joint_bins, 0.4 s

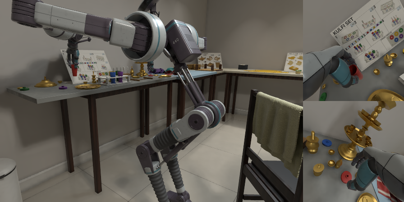R joints 141 85 -110 95 62 -61 53, 721 -693 893, 1 -1 -100, 83 -56 2, 60, tips 21 18 153, 34 98 154, 9 98 155. L joints 143 52 -106 114 68 -63 60, 764 170 966, 1 0 -100, -99 15 -1, 33, tips 22 -32 152, 34 -86 154, 8 -84 153. Torso joints 324. Base. Camera -550 932 1047, 60 -77 -24, -79 -61 0

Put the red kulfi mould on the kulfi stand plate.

128 128 128 128 128 128 128 129 128 128 128 128 128 128 128 128 128 128 113 135 149 124 121 145 40 128 128 128 128 128 128 128 128 128 128 128 128 128
